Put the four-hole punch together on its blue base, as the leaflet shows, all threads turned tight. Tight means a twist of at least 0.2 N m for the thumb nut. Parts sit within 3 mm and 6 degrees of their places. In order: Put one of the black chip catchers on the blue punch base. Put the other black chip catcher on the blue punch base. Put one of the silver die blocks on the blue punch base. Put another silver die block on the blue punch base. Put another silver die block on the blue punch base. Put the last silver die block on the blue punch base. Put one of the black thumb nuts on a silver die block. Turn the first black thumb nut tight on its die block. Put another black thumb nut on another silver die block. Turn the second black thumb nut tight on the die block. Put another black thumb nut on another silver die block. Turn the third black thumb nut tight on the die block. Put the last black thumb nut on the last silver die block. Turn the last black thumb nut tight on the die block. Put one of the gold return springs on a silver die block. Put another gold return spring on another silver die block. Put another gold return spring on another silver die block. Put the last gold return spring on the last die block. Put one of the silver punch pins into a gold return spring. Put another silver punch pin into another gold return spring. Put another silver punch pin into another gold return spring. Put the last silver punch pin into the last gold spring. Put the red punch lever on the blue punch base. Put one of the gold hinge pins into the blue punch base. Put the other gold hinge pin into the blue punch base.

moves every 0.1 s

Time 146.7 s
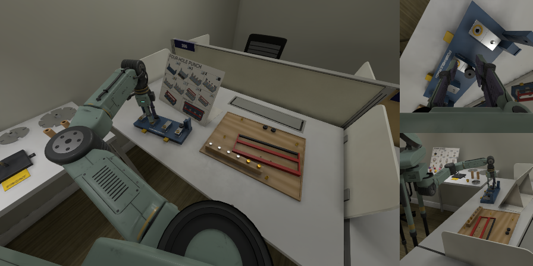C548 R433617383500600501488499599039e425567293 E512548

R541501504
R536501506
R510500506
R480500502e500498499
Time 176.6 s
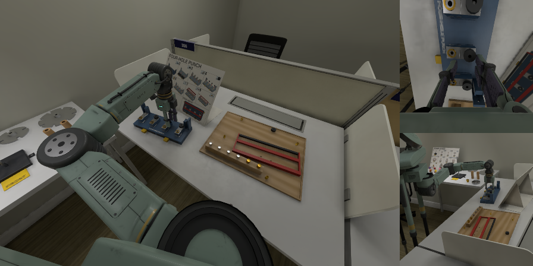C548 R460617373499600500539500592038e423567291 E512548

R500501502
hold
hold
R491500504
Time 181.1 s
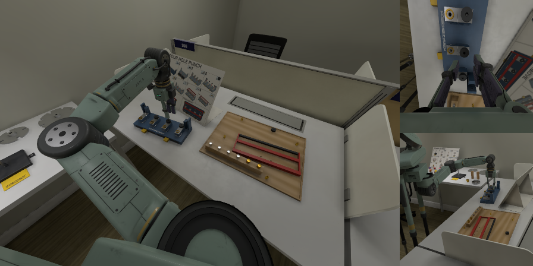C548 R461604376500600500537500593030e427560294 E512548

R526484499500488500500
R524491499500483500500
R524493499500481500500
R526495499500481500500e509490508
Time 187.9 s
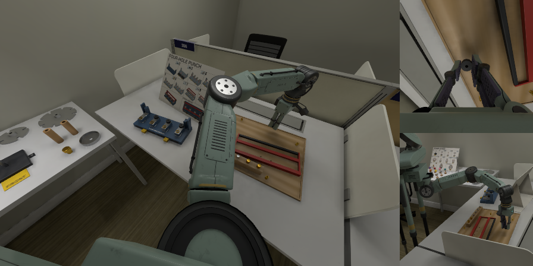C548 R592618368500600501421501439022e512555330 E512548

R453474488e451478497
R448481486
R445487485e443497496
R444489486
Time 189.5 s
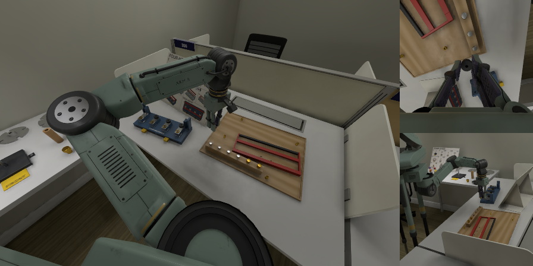C548 R512599347501600501421501439022e436549301 E512548

R492499498
hold
R500500500
R500500500
hold
B501503500
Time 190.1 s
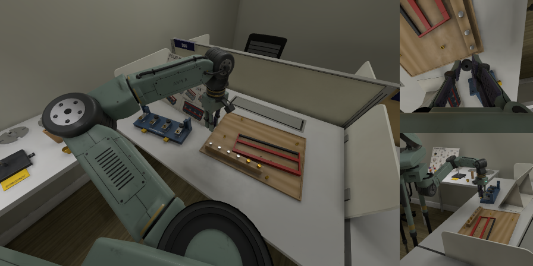C548 R510598347500600500421500439022e434549299 E512548

B503507500
B506512500
B508517500
B510522500
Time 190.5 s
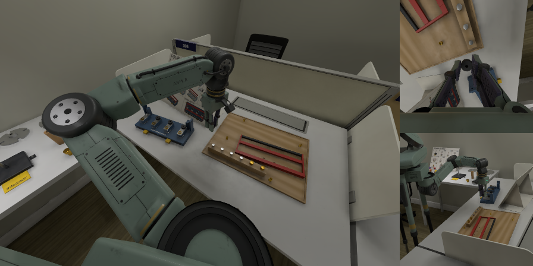C548 R510598347500600500421500439022e434549299 E512548

B512527501
B514530501
B515534501
B517538500
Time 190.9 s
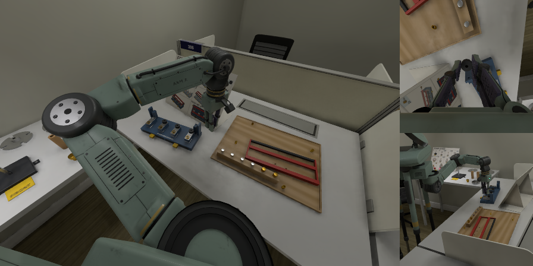C548 R510598347500600500421500439022e434549299 E512548

B518541500
B519543500
B520544501
B520545501
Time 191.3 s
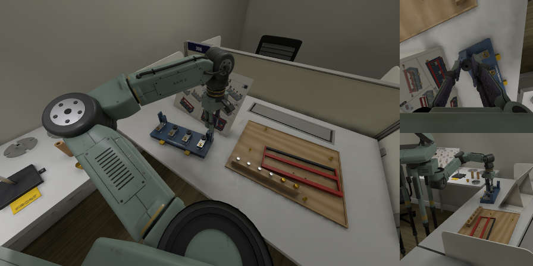C548 R510598347500600500421500439022e434549299 E512548

B520545500
B520545500
B520545500
B520543501
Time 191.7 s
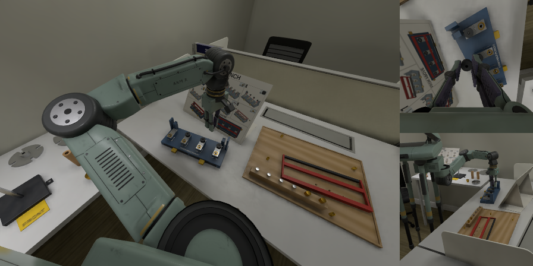C548 R510598347500600500421500439022e434549299 E512548

B519542501
B518540501
B516537500
B515534500
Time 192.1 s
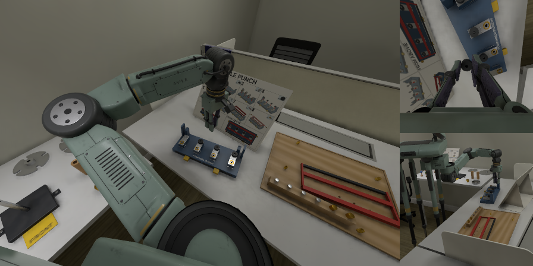C549 R510598347500600500421500439022e434549299 E512548

B513530500
B512526500
B510521500
B508516500
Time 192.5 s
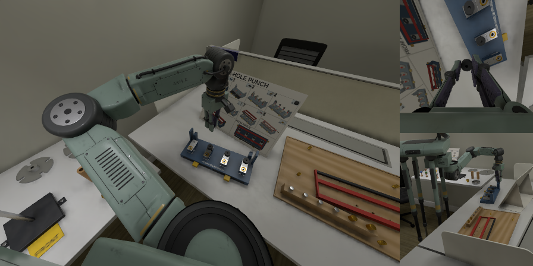C548 R510598347500600500421500439022e434549299 E512548

B505511501
B502506501
hold
hold
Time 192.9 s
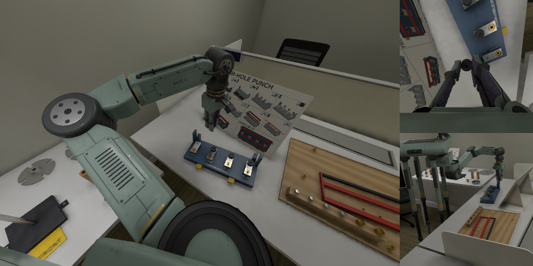C548 R510598347500600500421500439022e434549299 E512548

hold
hold
hold
E492500
E469500
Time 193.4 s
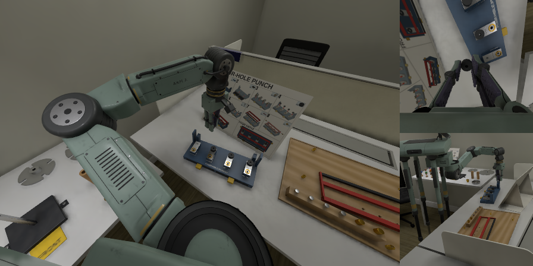C548 R510598347500600500421500439022e434549299 E512548

E435500
E401500
E379500
E373500
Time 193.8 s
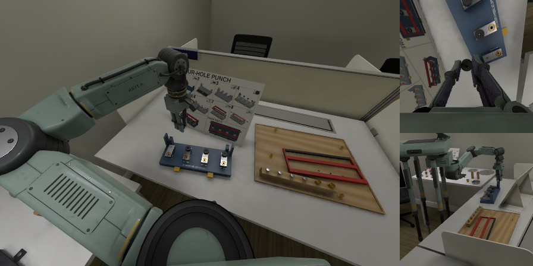C548 R470598345500600500445500416022e414549275 E493548

E386500
E415500
hold
hold
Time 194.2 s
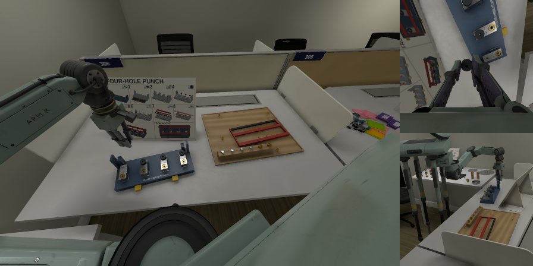C548 R425598325500600500483500402022e401549239 E469548

hold
hold
hold
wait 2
R498503495500503500500
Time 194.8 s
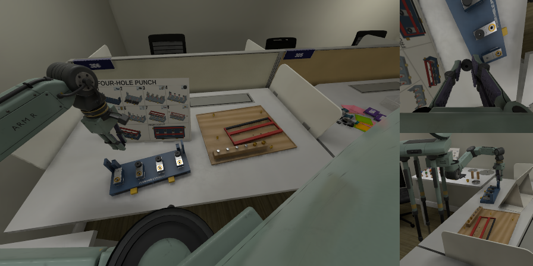C548 R422598323500600500485500401022e400549236 E468548

R496506489500506500500
R495507487500511500500
R496506488500515500500
R496506489499516500500
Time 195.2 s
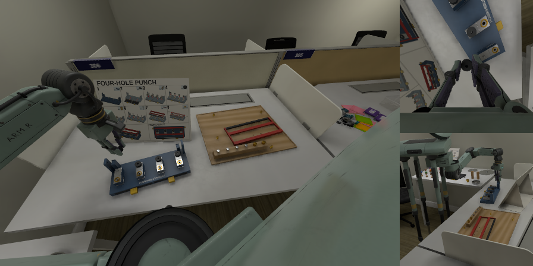C548 R420601319500600501471501404022e400553232 E468548

R495506488499516500500
R496504491499512500500
R498503494500511500500
R499502497500525500500e499506498
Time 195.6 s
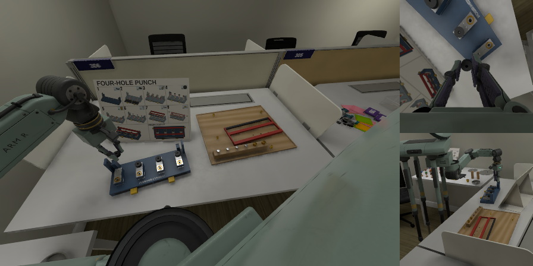C548 R419603315500600500454500411022e399557228 E468548

R499501499500543500500e500501499
R500500500500553500500e501497501
R500500500500554500500
R500500500500554500500e500500500
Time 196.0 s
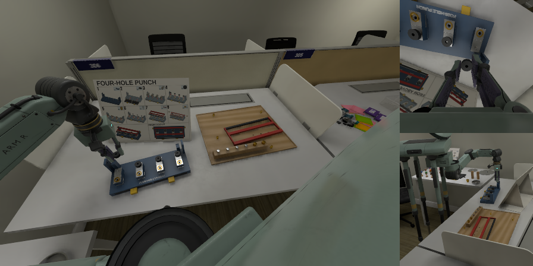C548 R419603315500600500408500460022e399558228 E468548

R500500500500556500500e500499499
R500499500500556501500e500499499
R501500500500555500500e501497501
R500500500499556500500e499502501
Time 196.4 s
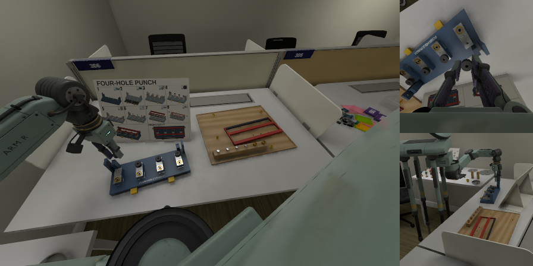C548 R419603315500600500407500537022e399557228 E468548

R500500500500555500500e500500500
R500500500500556500500e500500499
R500500500500555500500e500501501
R500500500500555500500e501497499
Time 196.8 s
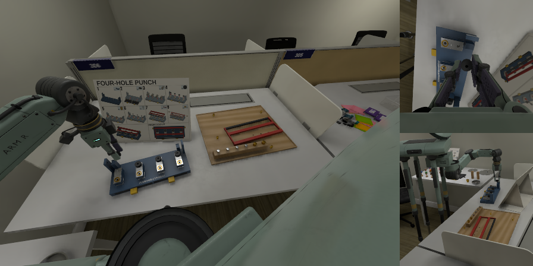C548 R419603315500600500461500592022e399558228 E468548

R500500500500554500500e500499499
R500500499500554500500e499504500
R500500499500552500500e501497498
R498503495500540500500
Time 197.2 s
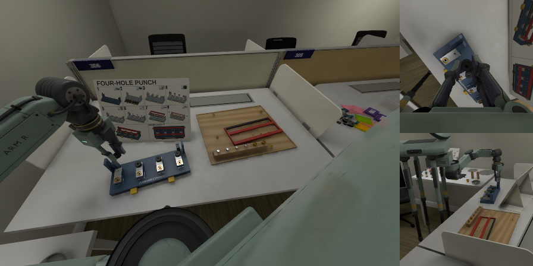C548 R419603315500600500535500594022e399558228 E468548

R496505490500526500500e501504489
R495508488500519500500e500511487
R495509487500518500500e501510487
R496512487500516500500
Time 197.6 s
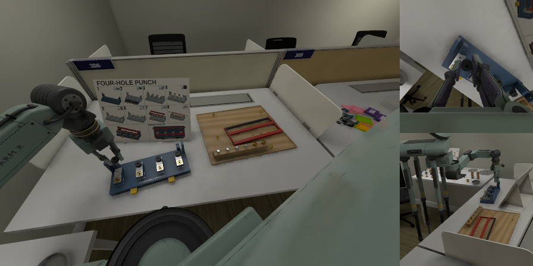C548 R417606310500600500564500577022e399560223 E468548

R495514487499512500500
R496516491499507500500
R498515495
R499510498
